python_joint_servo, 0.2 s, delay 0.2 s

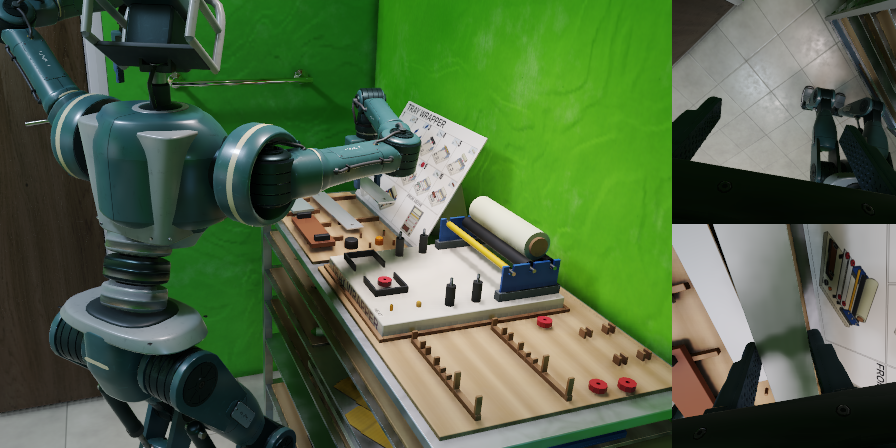R joints 89 24 -79 68 -95 98 -6, 573 -148 105, 1 0 -100, 76 -65 1, 43. L joints 2 133 10 95 135 -96 10, 357 412 328, 0 0 -100, 0 -100 0, 110. Torso joints 358. Base. Camera -857 -905 640, 80 47 -37, 52 -86 3
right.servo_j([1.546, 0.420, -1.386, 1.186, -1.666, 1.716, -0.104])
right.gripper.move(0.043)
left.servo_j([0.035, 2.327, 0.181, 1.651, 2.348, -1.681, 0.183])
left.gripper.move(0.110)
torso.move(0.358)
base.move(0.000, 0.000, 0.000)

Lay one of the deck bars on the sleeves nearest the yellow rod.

right.servo_j([1.522, 0.744, -1.348, 1.549, -1.614, 1.758, -0.062])
right.gripper.move(0.032)
left.servo_j([0.036, 2.326, 0.181, 1.652, 2.347, -1.681, 0.184])
